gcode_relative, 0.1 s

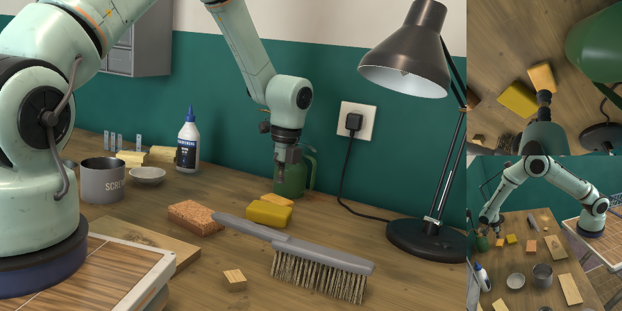R 798 -291 63, 0 0 -100, 85 -53 0, 40. Camera -117 -438 385, 92 26 -28, 30 -95 8

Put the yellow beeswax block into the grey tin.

G91 G1 X-0.6 Y0.6 Z-9.6 A0.0 B0.0 C0.0 S0.0
